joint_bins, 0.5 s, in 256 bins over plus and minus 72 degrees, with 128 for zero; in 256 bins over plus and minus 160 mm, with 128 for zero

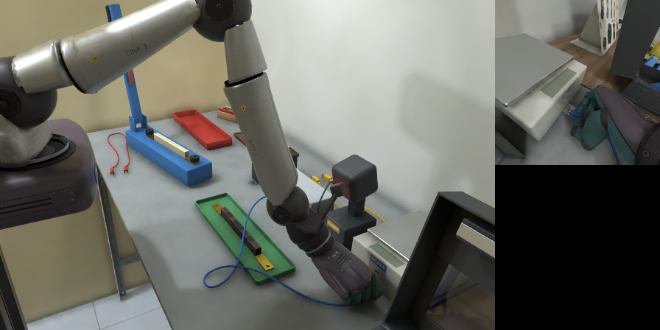R joints 20 69 -9 92 27 -22 36, 581 -282 -2, 38 9 -92, 24 -97 0, 0, tips 17 37 105, 19 54 108, 7 43 66, -10 41 58, -21 40 53. Torso joints 771. Base. Camera 127 -727 583, 38 80 -46, 90 -43 0

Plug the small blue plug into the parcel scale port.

136 126 133 139 117 118 132 0 128 128 128 128 128 128 128 129 127 128 130 126 128 129 127 128 128 128 128
